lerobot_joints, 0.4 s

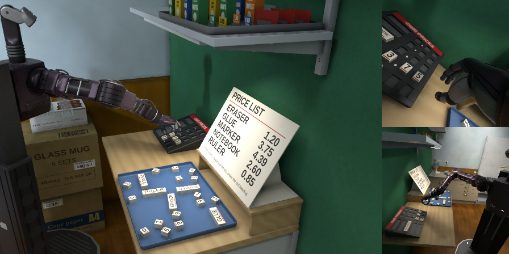R joints 56 98 -86 114 19 -48 97, 396 -511 113, 19 -16 -97, 74 -63 25, 25, tips 13 21 104, 20 58 105, 5 59 105, -9 34 55, -18 33 50. Torso joints 692. Base. Camera -780 -1254 758, 80 44 -40, 49 -87 1
{"j1.pos": 56.4, "j2.pos": 98.3, "j3.pos": -86.4, "j4.pos": 113.7, "j5.pos": 19.0, "j6.pos": -48.1, "j7.pos": 97.1, "grip.pos": 31, "thumb_x.pos": 12.7, "thumb_y.pos": 20.8, "thumb_z.pos": 104.4, "index_x.pos": 19.8, "index_y.pos": 58.5, "index_z.pos": 105.2, "middle_x.pos": 5.1, "middle_y.pos": 58.6, "middle_z.pos": 104.8, "ring_x.pos": -8.7, "ring_y.pos": 33.5, "ring_z.pos": 54.6, "little_x.pos": -17.7, "little_y.pos": 32.6, "little_z.pos": 49.7, "t1.pos": 691.8, "forward.pos": 0.0, "left.pos": 0.0, "turn_left.pos": 0.0}

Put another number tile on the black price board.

{"j1.pos": 58.0, "j2.pos": 117.3, "j3.pos": -97.4, "j4.pos": 123.7, "j5.pos": 13.1, "j6.pos": -43.4, "j7.pos": 105.9, "grip.pos": 33, "thumb_x.pos": 12.3, "thumb_y.pos": 19.0, "thumb_z.pos": 104.8, "index_x.pos": 20.3, "index_y.pos": 59.0, "index_z.pos": 105.7, "middle_x.pos": 5.1, "middle_y.pos": 59.4, "middle_z.pos": 105.3, "ring_x.pos": -8.8, "ring_y.pos": 33.5, "ring_z.pos": 55.0, "little_x.pos": -17.2, "little_y.pos": 32.7, "little_z.pos": 50.0, "t1.pos": 692.5, "forward.pos": -0.1, "left.pos": 0.1, "turn_left.pos": 0.0}
